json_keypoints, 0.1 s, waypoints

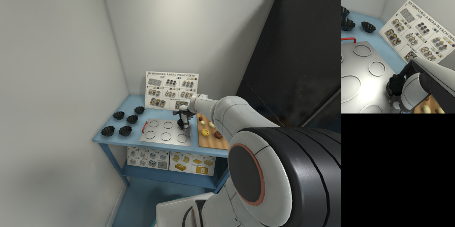R 567 -43 887, -1 0 -100, 100 0 -1, 37, tips 21 25 177, 21 106 178, 9 62 103, -14 57 92, -31 56 83. Base. Head -10 39. Camera 25 141 1441, 76 -14 -63, -17 -98 0
{"arm": {"points": [568.0, -43.2, 1006.6, 538.7, -42.7, 886.8, 595.7, -42.5, 886.5], "thumb": [21.4, 25.4, 176.6], "index": [21.5, 105.6, 178.0], "middle": [9.3, 61.8, 102.9], "ring": [-13.7, 57.3, 91.6], "little": [-30.5, 56.1, 82.6]}, "base": [0.0, 0.0, 0.000], "head": [-0.175, 0.681]}

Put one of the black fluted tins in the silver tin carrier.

{"arm": {"points": [567.0, -42.7, 1006.6, 535.9, -42.6, 886.6, 598.1, -42.6, 886.6], "thumb": [21.3, 21.3, 176.6], "index": [21.4, 109.3, 178.2], "middle": [9.3, 61.9, 101.5], "ring": [-13.7, 57.3, 91.8], "little": [-30.2, 56.2, 82.6]}}
